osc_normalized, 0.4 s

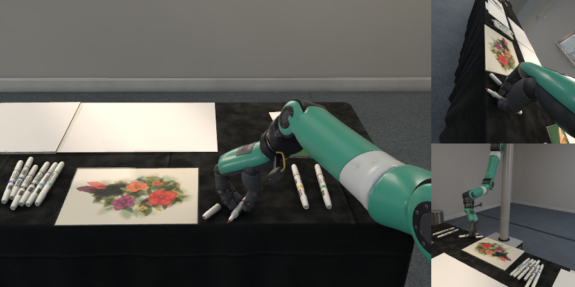R 712 284 763, 13 -7 -99, 49 87 0, 9, tips 22 43 154, 30 73 155, 6 72 155. Camera -99 350 1388, 86 -1 -51, -1 -100 0

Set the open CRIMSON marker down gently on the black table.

[0.000, 0.002, 0.198, 0.000, 0.000, 0.000, 0.69, -0.005, -0.039, 0.001, 0.000, 0.045, 0.000, 0.000, 0.043, -0.005]
